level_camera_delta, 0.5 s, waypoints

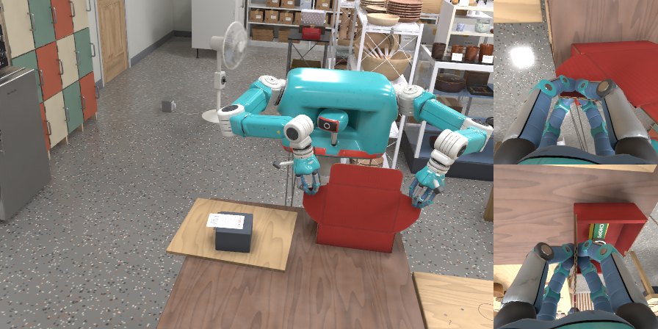R 233 739 1319, 26 96 -1, 78 -20 59, 1, tips 0 -7 122, 7 0 122, 0 7 122, -8 0 122. L 552 741 1267, -25 97 7, -78 -16 -61, 1, tips 0 6 122, 7 0 122, 0 -8 122, -8 0 123. Base. Camera 940, 2 45 90, 100 -4 0

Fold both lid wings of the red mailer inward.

R513499526518567499499t500521484i471500475m500470473r530500474 L495499529517433495499t500479484i470500474m500530475r531500474 B500500500
